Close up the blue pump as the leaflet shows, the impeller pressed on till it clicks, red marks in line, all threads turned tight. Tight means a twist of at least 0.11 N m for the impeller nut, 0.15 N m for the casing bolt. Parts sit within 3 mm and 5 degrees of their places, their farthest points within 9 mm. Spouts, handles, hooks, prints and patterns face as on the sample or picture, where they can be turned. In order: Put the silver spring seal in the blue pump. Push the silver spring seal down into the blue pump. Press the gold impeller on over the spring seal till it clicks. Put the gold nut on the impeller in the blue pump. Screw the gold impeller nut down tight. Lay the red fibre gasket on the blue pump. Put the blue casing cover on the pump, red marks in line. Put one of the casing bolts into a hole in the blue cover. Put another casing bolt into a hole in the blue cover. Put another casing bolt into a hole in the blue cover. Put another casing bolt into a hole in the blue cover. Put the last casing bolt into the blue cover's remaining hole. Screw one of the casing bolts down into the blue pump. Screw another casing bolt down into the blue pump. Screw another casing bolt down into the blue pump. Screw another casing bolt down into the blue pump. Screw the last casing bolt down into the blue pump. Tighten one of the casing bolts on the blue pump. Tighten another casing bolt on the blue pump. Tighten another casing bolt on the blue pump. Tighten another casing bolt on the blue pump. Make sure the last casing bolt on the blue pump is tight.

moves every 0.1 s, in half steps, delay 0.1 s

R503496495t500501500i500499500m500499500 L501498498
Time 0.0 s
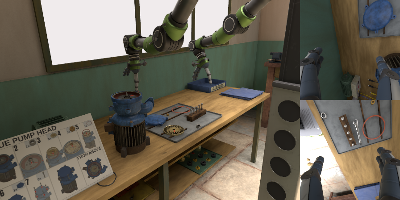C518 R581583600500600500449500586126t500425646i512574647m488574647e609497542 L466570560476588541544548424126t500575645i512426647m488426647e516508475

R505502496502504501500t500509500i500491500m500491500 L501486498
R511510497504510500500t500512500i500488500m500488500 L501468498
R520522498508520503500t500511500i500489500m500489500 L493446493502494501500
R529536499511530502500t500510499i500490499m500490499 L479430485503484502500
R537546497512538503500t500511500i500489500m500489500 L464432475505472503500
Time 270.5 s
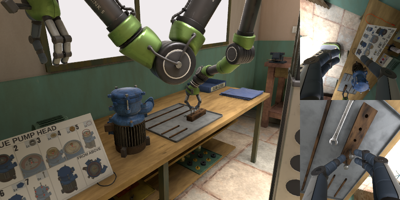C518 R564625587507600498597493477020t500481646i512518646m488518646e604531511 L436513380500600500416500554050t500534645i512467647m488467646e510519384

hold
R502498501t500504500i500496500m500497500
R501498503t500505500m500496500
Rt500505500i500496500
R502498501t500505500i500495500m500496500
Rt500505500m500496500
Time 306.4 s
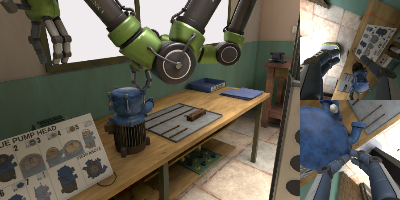C518 R485565498506600501597494521000t500492646i512508646m488510646e583528495 L436513380500600501416500554050t500534645i512467647m488467646e510519385

Rt500498500i500502500m500501500
Rt500497500i500503500m500502500
Rt500496500i500504499m500504499
R502500501t500492500i500505500m500505500
Rt500492501i500505500m500506500
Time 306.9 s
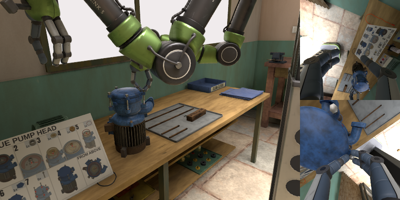C518 R485566498507600501597493521006t500490644i512512646m488514646e583528495 L436513380500600501416500554050t500534645i512467647m488467646e510519385

Rt500491501m500503500
Rt500491502i500501500m500499500
hold
Rt500492502
R499498502t500491503
R499496502
R499492502t500491503
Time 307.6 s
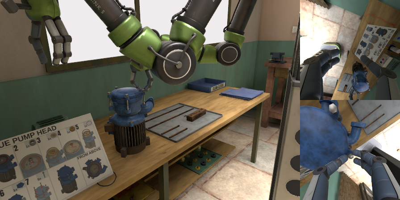C518 R485565498507600501597493521012t500486644i512515646m488515646e583528495 L436513380500600501416500554050t500534645i512467647m488467646e510519385

R501486503t500491503
R501480503t500491503
R501480503
Rt500501500
Rt500506498
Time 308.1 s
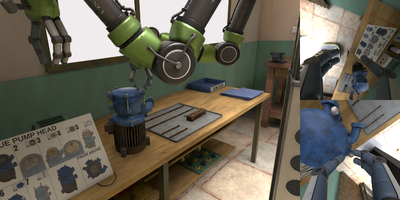C518 R485563498506600501597494521021t500477647i512515646m488515646e582528495 L436513380500600500416500554050t500534645i512467647m488467646e510519385

R504496500t500507498
hold
hold
R503488499
R503478499
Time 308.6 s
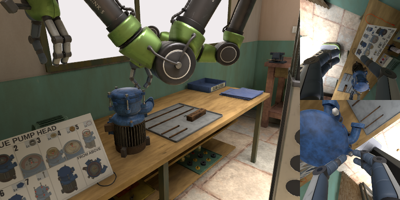C518 R485562498506600501597494521014t500484645i512515646m488515646e582528495 L436513380500600501416500554050t500534645i512467647m488467646e510519384

R503466499
R502462501
R503466502
R503474502
R504484500
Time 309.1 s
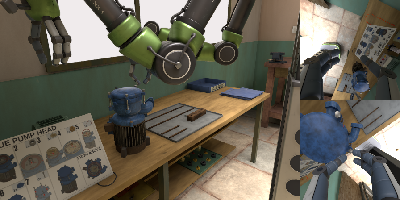C518 R485556498506600501597494521014t500484645i512515646m488515646e580527495 L436513380500600501416500554050t500534645i512467647m488467646e510519384

hold
hold
hold
R502486501
R502476501
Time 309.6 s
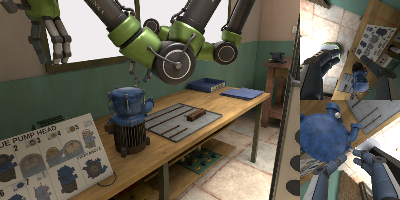C518 R485554498506600501597494521014t500484645i512515646m488515646e580527495 L436513380500600501416500554050t500534645i512467647m488467646e510519385

R503470502
R504472500
hold
hold
hold
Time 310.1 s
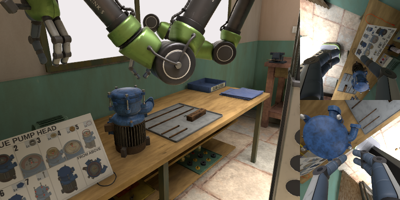C518 R485550498506600501597494521014t500484645i512515646m488515646e578527495 L436513380500600501416500554050t500534645i512467647m488467646e510519385

hold
B500500501
B500500510
R502498501 B500500526
B501499543
B501499556
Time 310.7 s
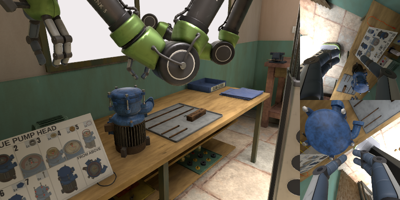C518 R481549490506600501596494528014t500484645i512515646m488515646e574527494 L440513370500600500412500548050t500534645i512467647m488467646e514519378

B501499563
B500500564
B500499559
R505498503 B500499548
B501499532
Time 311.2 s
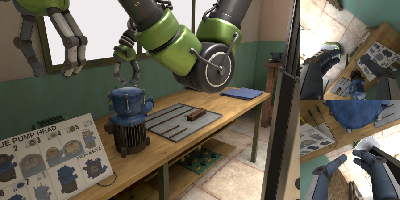C518 R472549462506600503587493548014t500484645i512515646m488515646e562527487 L458513336500600501404500528050t500534645i512467647m488467646e528519361

B501500514
hold
hold
hold
hold
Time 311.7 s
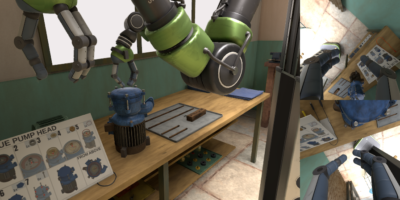C518 R471550460506600503586493550014t500484645i512515646m488515646e560527486 L460513333500600500403500526050t500534645i512467647m488467646e529519360

hold
Rt500497501i500503501m500503501
Rt500483505i500517505m500517505
Rt500465505i500537505m500533505
Rt500452501i500551500m500549501
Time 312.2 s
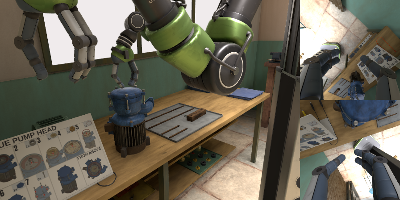C518 R471549460506600503586494550044t500469650i512530651m488529651e560527486 L461513333500600500403500526050t500534645i512467647m488467646e529519360

Rt500456496m500540497
Rt500472494i500528494m500530494
Rt500487496i500513496
Rm500507498
hold
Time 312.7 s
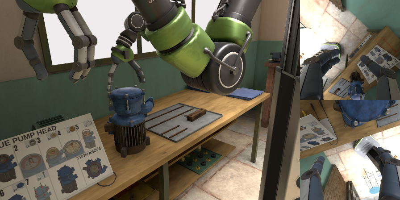C518 R471549460506600503586494550126t500425646i512573647m488573647e560527486 L461513333500600500403500526050t500534645i512467647m488467646e529519360

R503500511
R506504525499502502500
R508510547499506506500
R513516574495510511500
R514520598494516517500
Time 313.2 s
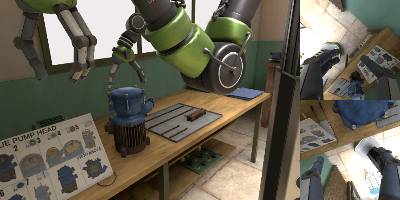C518 R471551466503600502588496548126t500425646i512574646m488574647e564528488 L460513333500600501403500526050t500534645i512467647m488467646e529519360

R516526614492520521500
R517526619492522521500
R518526615492520521500
R513530596494516517500
R510540570495510511500
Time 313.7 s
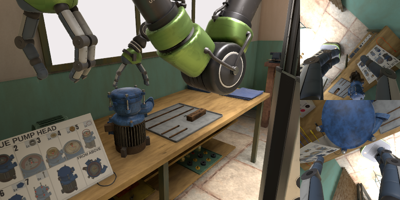C518 R474556488489599496593512535126t500425646i512574646m488574647e578531494 L461513333500600500403500526050t500534645i512467647m488467646e529519360

R507544542499506506500
R504540519
R489526529
R466514562
R459504550
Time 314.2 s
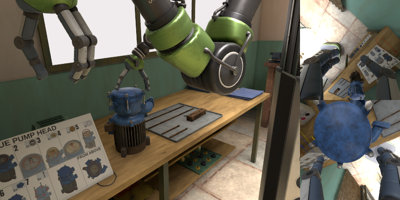C518 R472563496487599495593514533126t500425646i512574646m488574647e580532495 L461513333500600501403500526050t500534645i512467647m488467646e529519360

R476502490
R508500423
R543498385
R551496414
R532496494
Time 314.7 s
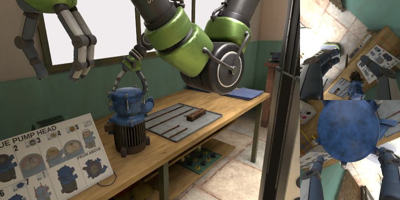C518 R473564487487599496593514534126t500425646i512577645m488575646e581532494 L460513334500600500403500526050t500534645i512467647m488467646e529519360

R497498573
R463500616
R457502584
R475500503
R509500425
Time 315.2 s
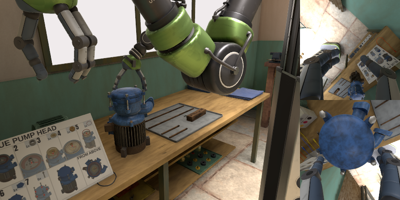C518 R469564499487599495593514533126t500425646i512574646m488574647e576531496 L460513334500600500403500526050t500534645i512467647m488467646e529519360

R543496383
R552496412
R532496494
R497500573
R460502617
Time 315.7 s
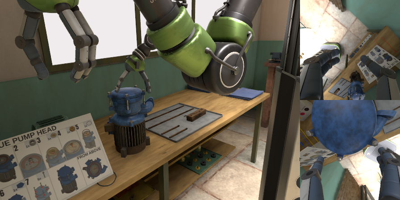C518 R474563490486599496593514533126t500425646i512575646m488574647e582532494 L461513332500600501403499525050t500534645i512467647m488467646e529519360

R454502585
R475500503
R512498425
R545496382
R552496412
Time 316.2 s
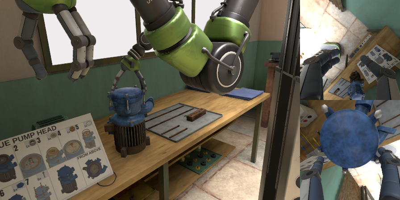C518 R471564491487599496593514534126t500425646i512576645m488578645e579532494 L460513334500600500403500526050t500534645i512467647m488467646e529519360

R532496494
R495498572
R460500617
R454502585
R475500503
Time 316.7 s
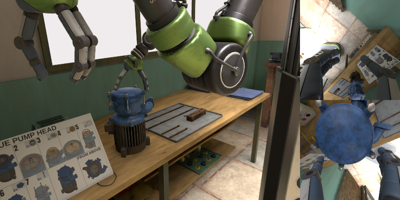C518 R470564499487599495593514533126t500425646i512574646m488574647e577531496 L460513333500600500403500525050t500534645i512467647m488467646e529519360

R512500425
R545496382
R552496412
R532496494
R497500573
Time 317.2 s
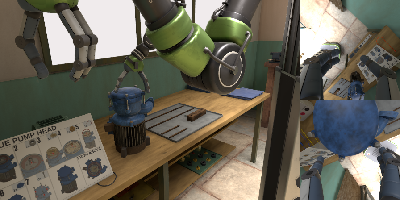C518 R475563486486599496593514533126t500425646i512575646m488574646e583532494 L461513333500600501403500526050t500534645i512467647m488467646e529519360

R462502618
R454502585
R473500502
R510498424
R545496382
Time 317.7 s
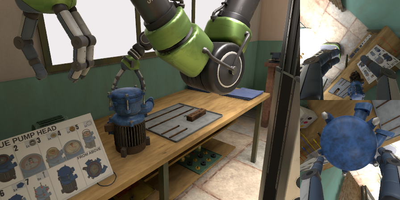C518 R469564496487599496593514533126t500425646i512574646m488579645e577531495 L460513334500600500403500526050t500534645i512467647m488467646e529519360

R552496412
R532496494
R497498573
R462500618
R454502585
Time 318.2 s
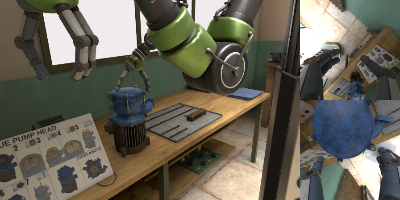C518 R473564495486599496593514533126t500425646i512575646m488574647e580532495 L461513332500600501403500525050t500534645i512467647m488467646e529519360

R475500503
R510500424
R545498382
R552496412
R532496494
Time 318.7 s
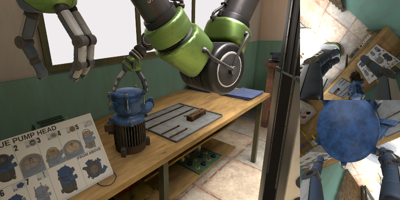C518 R474564487487599496593514534126t500425646i512577645m488575646e582532494 L461513334500600500403500526050t500534645i512467647m488467646e529519360

R495498572
R460502617
R454502585
R474500505
R511498426
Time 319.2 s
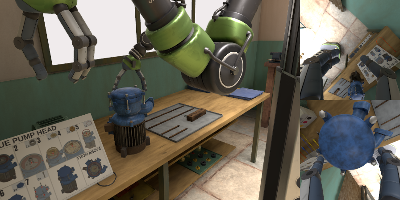C518 R468564499487599495593514533126t500425646i512574646m488574647e576531496 L460513334500600500403500526050t500534645i512467647m488467646e529519360

R545496382
R553496411
R533496492
R497498573
R462502618
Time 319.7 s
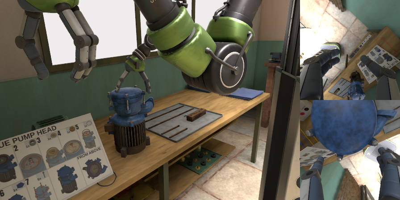C518 R475564490486599496593514533126t500425646i512575646m488574647e582532494 L461513332500600501403499525050t500534645i512467647m488467646e529519360

R454502585
R475500503
R509498425
R545496382
R552496412
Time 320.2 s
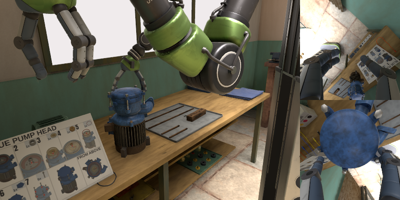C518 R471564491487599496593514534126t500425646i512576645m488578645e579532494 L460513334500600500403500526050t500534645i512467647m488467646e529519360

R532496494
R495500572
R460502617
R454502585
R475500503
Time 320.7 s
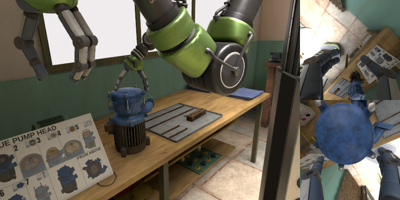C518 R470564499487599495593514533126t500425646i512574646m488574647e577531496 L460513333500600500403500525050t500534645i512467647m488467646e529519360

R498498447
R511496441
R510496461
Rm500491504
Rm500491504
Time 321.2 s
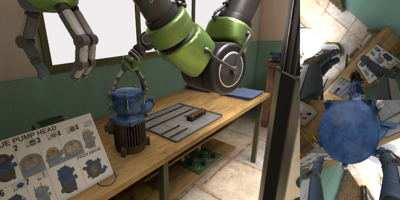C518 R470564492487599496593514534126t500425646i512575646m488578645e578531495 L461513333500600500403499526050t500534645i512467647m488467646e529519360

Rm500493503
R504500493m500493503
R525498459i500496502m500492503
R546498434m500491503
R541500472i500494503m500496501
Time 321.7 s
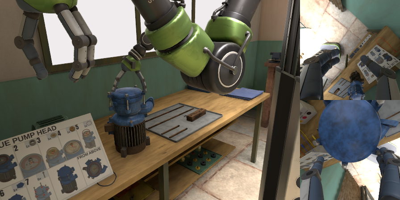C518 R472564488487599496593514534126t500425646i512579644m488571648e580532494 L460513334500600500403500526050t500534645i512467647m488467646e529519360

R517498541i500491504m500502499
R478498599i500498501m500504499
R456500612i500501500m500504499
R463500545i500502499
R490500463
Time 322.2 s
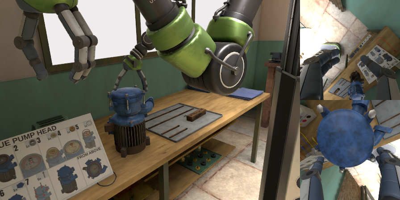C518 R469564500487599495593514533126t500425646i512573647m488574647e577531496 L460513333500600500403500525050t500534645i512467647m488467646e529519360

R527498399
R553496389 L507498497
R543496449m500492503
R517496529i500495502m500498501
R477498597
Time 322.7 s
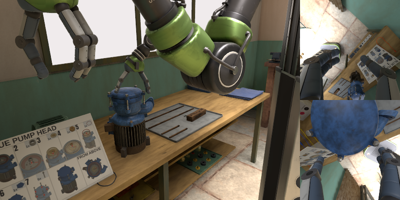C518 R475564488486599496593514534126t500425646i512575646m488574647e583532494 L461513333500600501403499525050t500534645i512467647m488467646e529519360

R453502612
R461502547
R489500465
R529498400
R554496387
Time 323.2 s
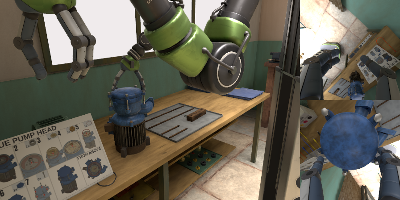C518 R470564494487599495593514533126t500425646i512574647m488581644e578531495 L460513334500600500403500526050t500534645i512467647m488467646e529519360

R545496450m500492503
R521496527m500497501
R500498561
R495502549
hold
